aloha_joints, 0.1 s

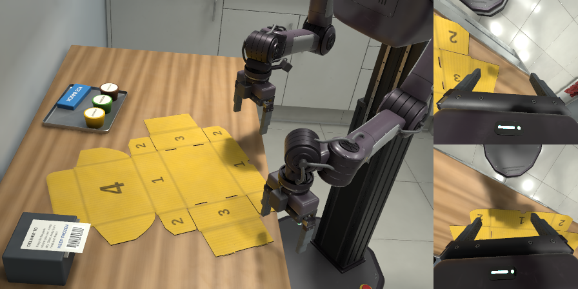R joints -10 0 -20 115 -12 -106 31, 365 -90 104, 0 0 -100, 0 100 0, 110. L joints 17 -3 17 80 -56 -100 40, 511 244 61, 0 0 -100, 0 100 0, 110. Torso joints 882. Base. Camera 1077 735 784, -48 -65 -58, -84 54 10
[0.298, -0.056, 0.297, 1.395, -0.969, -1.738, 0.692, 1.00, -0.176, 0.005, -0.351, 2.014, -0.206, -1.853, 0.545, 1.00, 0.882, 0.000, 0.000, 0.000]

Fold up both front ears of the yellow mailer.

[0.303, -0.078, 0.320, 1.417, -0.978, -1.770, 0.683, 1.00, -0.173, -0.002, -0.350, 2.032, -0.206, -1.875, 0.542, 1.00, 0.869, 0.000, 0.000, 0.000]
